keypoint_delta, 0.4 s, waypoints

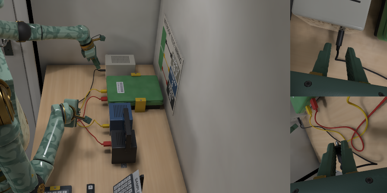R -211 952 1019, 13 64 76, -2 77 -64, 11. L -170 983 1431, 38 92 6, 15 1 -99, 27. Base. Camera 1064, 5 64 77, 100 -8 0

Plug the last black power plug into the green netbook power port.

R499500507501508494502491507 L462470462499501496500502496 B500500500
